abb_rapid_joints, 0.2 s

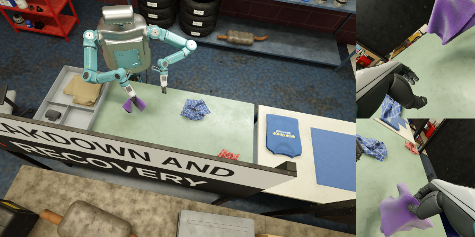R joints 71 12 -57 96 45 -95 38, 505 0 239, -10 -5 -99, 89 45 -11, 3, tips 20 41 123, 21 60 126, 4 57 125. L joints 46 68 -60 140 32 -77 69, 393 251 145, 0 0 -100, -100 1 0, 46, tips 15 -16 124, 21 -77 125, 4 -77 125. Torso joints 355. Base. Camera 1412 115 1585, -45 13 -89, 18 98 5
T_ROB_R: MoveAbsJ [70.6,11.7,-56.6,96.2,44.8,-94.9,38.2], vmax, fine, tool0;
T_ROB_R: g_MoveTo 2.7;
T_ROB_R: Set_thumb [19.8,40.9,122.7];
T_ROB_R: Set_index [21.3,59.8,125.8];
T_ROB_R: Set_middle [4.1,57.4,125.0];
T_ROB_L: MoveAbsJ [46.0,68.3,-59.9,139.6,32.2,-77.1,69.4], vmax, fine, tool0;
T_ROB_L: g_MoveTo 45.9;
T_ROB_L: Set_thumb [14.8,-16.2,124.5];
T_ROB_L: Set_index [20.8,-77.3,125.2];
T_ROB_L: Set_middle [4.2,-76.8,125.3];
Set_torso [355.0];
Set_base [0.0,0.0,0.0];

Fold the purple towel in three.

T_ROB_R: MoveAbsJ [70.6,11.7,-56.6,96.2,44.7,-94.8,38.1], vmax, fine, tool0;
T_ROB_R: g_MoveTo 0.0;
T_ROB_R: Set_thumb [20.2,70.5,107.6];
T_ROB_R: Set_index [19.3,33.8,113.8];
T_ROB_R: Set_middle [5.1,45.4,119.0];
T_ROB_L: MoveAbsJ [46.0,68.3,-59.9,139.5,32.3,-77.0,69.3], vmax, fine, tool0;
T_ROB_L: g_MoveTo 46.3;
T_ROB_L: Set_thumb [14.6,-16.0,124.5];
T_ROB_L: Set_index [20.8,-77.5,125.2];
T_ROB_L: Set_middle [4.2,-76.3,125.4];
Set_base [-15.5,-55.5,4.3];
